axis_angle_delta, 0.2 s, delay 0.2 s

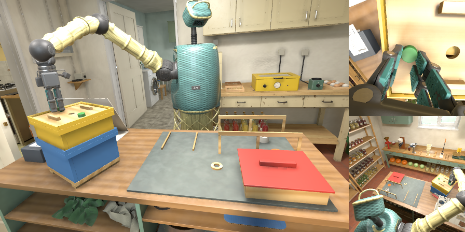R 766 -613 290, 2 -2 -100, 71 71 0, 26. Base. Camera 1518 -20 497, -94 -10 -34, -8 99 -7

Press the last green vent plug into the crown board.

position: 0.0 0.1 -1.3; rotation: -0.64 -0.77 0.01 2.1; gripper: 1.7
base: 0.0 0.0 0.0
